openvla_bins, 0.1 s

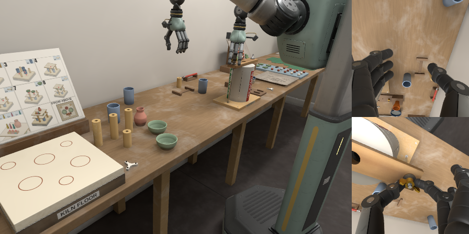R 301 -294 1280, -7 93 37, -21 35 -91, 15, tips 0 -18 144, 23 78 145, 0 14 146, -23 80 145. L -5 -346 1251, -5 90 43, -73 -32 60, 64, tips 0 42 146, 23 -39 147, 0 -40 147, -23 -39 147. Base. Camera 536, 5 -90 -44

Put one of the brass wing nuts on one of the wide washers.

128 128 128 128 128 128 39 128 126 128 128 128 128 128 130 128 128 128 128 128 128 128 128 128 128 129 128 128 128 128 128 128 128 128 128 128 128 128 128 128 128
